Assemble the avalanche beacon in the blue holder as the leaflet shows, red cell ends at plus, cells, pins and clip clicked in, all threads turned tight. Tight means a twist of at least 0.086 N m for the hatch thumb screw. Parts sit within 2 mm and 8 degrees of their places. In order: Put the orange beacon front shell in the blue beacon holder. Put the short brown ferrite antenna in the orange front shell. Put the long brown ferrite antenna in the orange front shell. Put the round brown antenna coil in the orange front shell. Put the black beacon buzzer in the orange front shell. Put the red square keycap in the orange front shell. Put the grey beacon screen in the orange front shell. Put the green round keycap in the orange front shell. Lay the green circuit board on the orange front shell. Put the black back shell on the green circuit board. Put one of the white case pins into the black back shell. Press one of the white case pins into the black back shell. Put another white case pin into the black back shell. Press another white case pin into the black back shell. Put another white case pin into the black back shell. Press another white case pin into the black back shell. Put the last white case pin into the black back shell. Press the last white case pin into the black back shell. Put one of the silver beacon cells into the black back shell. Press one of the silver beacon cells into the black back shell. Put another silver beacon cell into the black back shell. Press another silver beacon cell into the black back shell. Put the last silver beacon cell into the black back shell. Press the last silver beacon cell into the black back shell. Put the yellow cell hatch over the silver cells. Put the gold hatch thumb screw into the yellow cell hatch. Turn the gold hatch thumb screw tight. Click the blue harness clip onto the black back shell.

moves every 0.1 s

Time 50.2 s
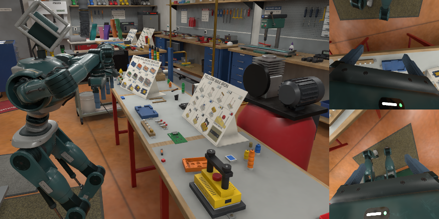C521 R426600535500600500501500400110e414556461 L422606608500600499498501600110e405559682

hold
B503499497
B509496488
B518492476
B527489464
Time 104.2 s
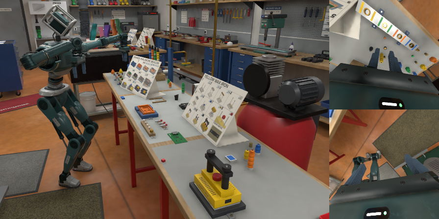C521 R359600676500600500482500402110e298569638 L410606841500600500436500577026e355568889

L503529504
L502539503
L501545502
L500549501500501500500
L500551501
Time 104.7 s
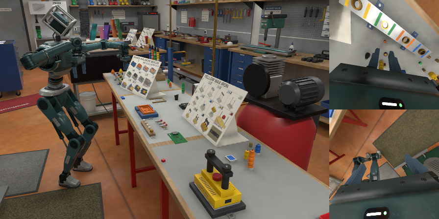C521 R359600676500600500482500402110e298569638 L411629842500600500437500578026e353575890

L500548500
L499542500
L500531500e502505499
L500518500
L500509500
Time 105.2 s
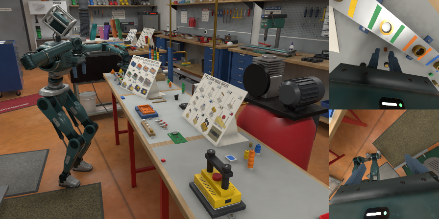C521 R359600676500600500482500402110e298569638 L411647842500600500437500578026e354579890

hold
hold
L500500500
hold
hold
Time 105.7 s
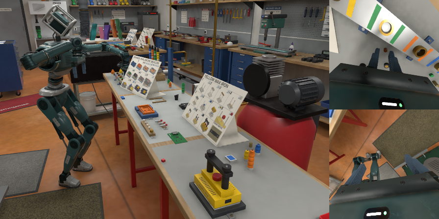C521 R359600676500600500482500402110e298569638 L411647842500600500437500578026e354580890

hold
hold
hold
hold
L500502500
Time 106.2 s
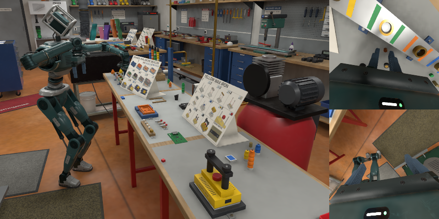C521 R359600676500600500482500402110e298569638 L411647842500600500437500578026e354580890

L499504501
L499508502
L499510502
L499508501
L500505501
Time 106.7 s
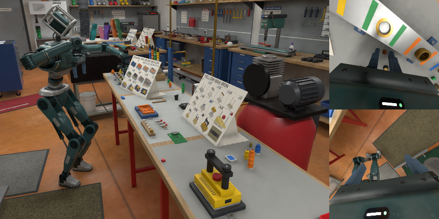C521 R359600676500600500482500402110e298569638 L411651843500600500437500578026e354581890

L500503500
hold
L500500500
L500500500500500500474
hold
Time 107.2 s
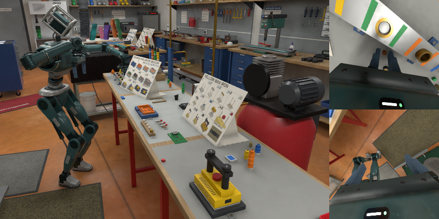C521 R359600676500600500482500402110e298569638 L411652843500600500437500577018e354581890

hold
hold
hold
hold
hold
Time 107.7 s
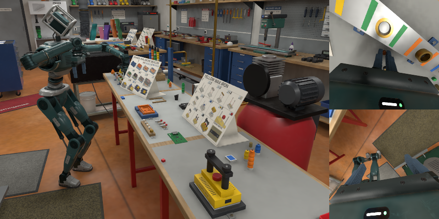C521 R359600676500600500482500402110e298569638 L411652843500600500437500577011e354581890

hold
L500492500
L500483500
L501471500
L501460500500499500500
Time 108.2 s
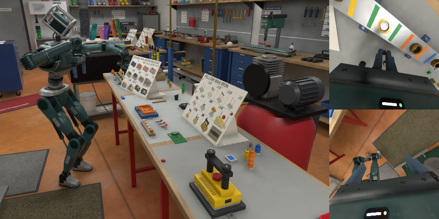C521 R359600676500600500482500402110e298569638 L411642843500600500437500577011e353579891

L502451500
L502447500500498501500
L503446499500497501500e503483497
L505446499500497500500
L507446499501496500500
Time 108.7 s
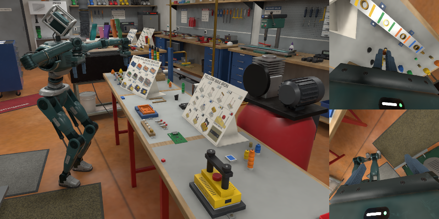C521 R359600676500600500482500402110e298569638 L413613843500600500433500574011e354571890

L508446499501494500500
L512447498500491500500
L515449497500488500500e513474483
L521454495500484500500e515466477
L525462495500481500500e514465474
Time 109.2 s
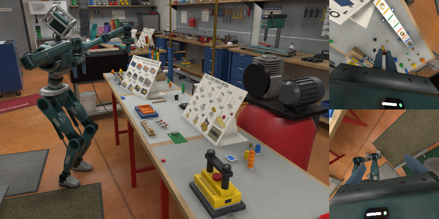C521 R359600676500600500482500402110e298569638 L421585841500600499418500557011e361558881

L522478496501483500500e510473478
L516491498501487499500e507486485
L509498499500493499500e504495493
hold
hold
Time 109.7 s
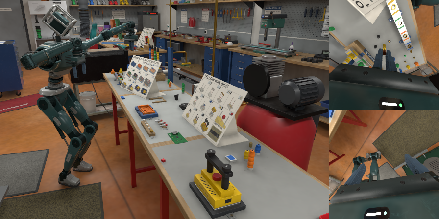C521 R359600676500600500482500402110e298569638 L427581840500600500410500543011e364551874

hold
B501499499
B505497494
B512493484
B520489473
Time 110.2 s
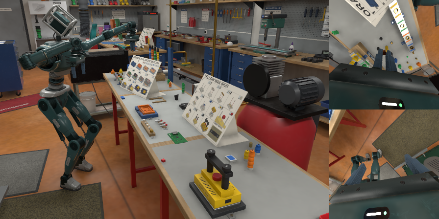C521 R359599671501600500479500402110e297569636 L432581833500600499411501546011e368551871

B528483462
B536479453
B542474444
B546471437
B550468431
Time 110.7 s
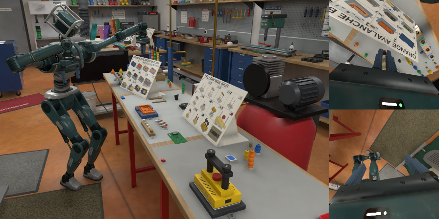C521 R355600640500600500459500409110e288569620 L459581783500600500423500563011e403551836

B554466427
B556464424
B555464424
B555464423
B553465426
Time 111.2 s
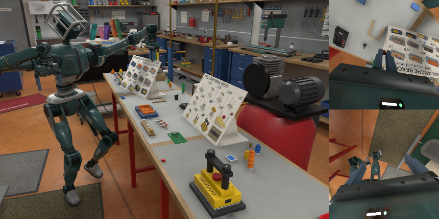C521 R338600598500600500434500424110e268569599 L480581705500600500444500583011e440551773

B551468431
B547470436
B542474443
B535478452
B529483461
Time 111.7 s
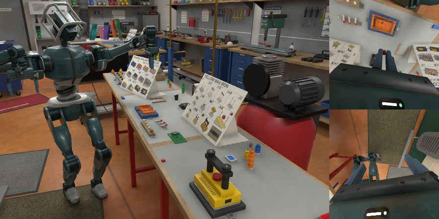C521 R317600571500600500419500441110e248569587 L479581645500600500464500593011e456551716

B521488471
B513492481
B505497493
hold
hold
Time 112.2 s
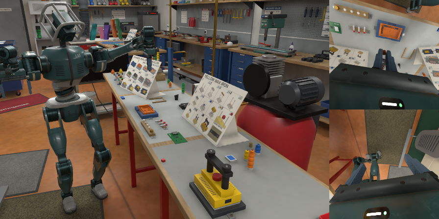C521 R312600567500600500417500444110e243569585 L477581633500600500468500595011e458551701

hold
hold
hold
hold
L500507500
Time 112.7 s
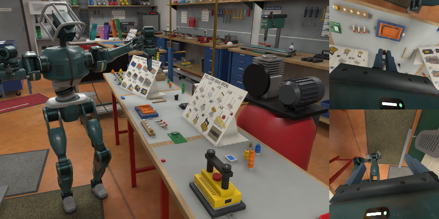C521 R312600567500600500417500444110e243569585 L477581633500600500468500595011e458551701

L499515500500499500500
L499527501
L500536501500499500500
L500542501
L500544500
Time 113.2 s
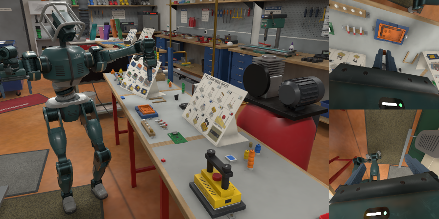C521 R312600567500600500417500444110e243569585 L477599633500600500467500594011e461558705

L499546500
L499548501
L499549501e503515504
L500549500e502513502
L500548500e502515500
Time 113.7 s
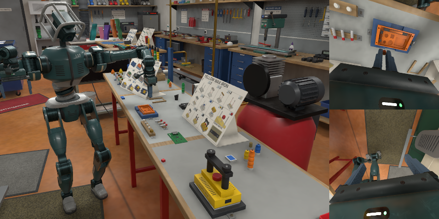C521 R312600567500600500417500444110e243569585 L477626633500600500466500594011e463566707

L500547501e502516498
L500538501e501511499
L500529500
L500518499
L500509500
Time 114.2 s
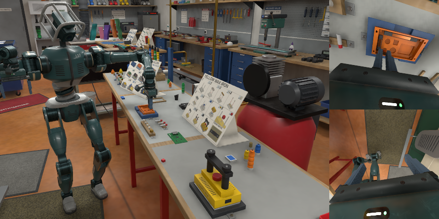C521 R312600567500600500417500444110e243569585 L477643633500600500466500594011e463573705

hold
hold
L500500500
hold
hold
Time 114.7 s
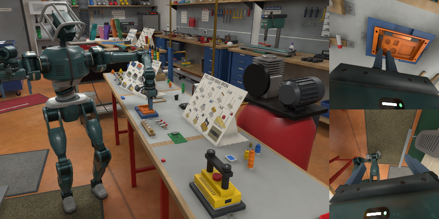C521 R312600567500600500417500444110e243569585 L477643633500600500466500594011e463573705

hold
hold
hold
hold
L499500501
